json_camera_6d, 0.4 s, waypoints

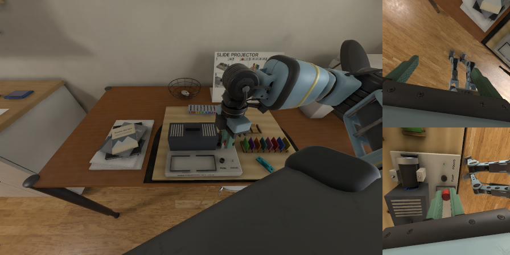R 122 50 439, 4 77 64, 29 60 -74, 16. L -396 38 129, 0 68 74, 91 -30 28, 110. Base. Head -24 47. Camera 521, 0 -68 -73
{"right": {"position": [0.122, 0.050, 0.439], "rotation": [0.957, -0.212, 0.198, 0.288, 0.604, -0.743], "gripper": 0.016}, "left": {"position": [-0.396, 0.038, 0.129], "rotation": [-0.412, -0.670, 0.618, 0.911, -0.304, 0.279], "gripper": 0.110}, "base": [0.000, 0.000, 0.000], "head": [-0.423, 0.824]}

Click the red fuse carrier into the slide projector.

{"right": {"position": [0.126, 0.097, 0.481], "rotation": [0.961, -0.200, 0.190, 0.273, 0.595, -0.756], "gripper": 0.000}, "left": {"position": [-0.396, 0.037, 0.130], "rotation": [-0.412, -0.669, 0.618, 0.911, -0.303, 0.279], "gripper": 0.110}, "base": [0.000, 0.000, 0.000], "head": [-0.423, 0.824]}
